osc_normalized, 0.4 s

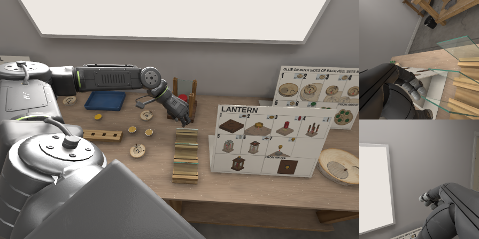R 509 -215 745, 37 69 -62, 92 -19 33, 81, tips 13 -10 103, 18 89 104, 3 89 105, -11 90 102, -24 88 86. L 424 295 205, 23 -5 -97, -4 100 -6, 22, tips 13 -22 104, 20 -57 105, 6 -57 105, -8 -34 55, -18 -33 50. Base. Head 39 51. Camera 113 48 705, 49 39 -78, 62 -78 0

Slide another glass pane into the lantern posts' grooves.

[0.000, 0.000, 0.000, 0.000, 0.000, 0.000, -1.00, 0.000, 0.000, 0.000, 0.000, 0.000, 0.000, 0.000, 0.000, 0.000, 0.000, 0.000, 0.000, 0.000, 0.000, 0.000, -0.212, -0.146, 0.001, -0.019, -0.086, -0.455, 0.44, 0.000, 0.000, 0.000, 0.000, 0.000, 0.000, 0.000, 0.000, 0.000, 0.000, 0.000, 0.000, 0.000, 0.000, 0.000, 0.000, 0.000, 0.000, 0.000, 0.000]
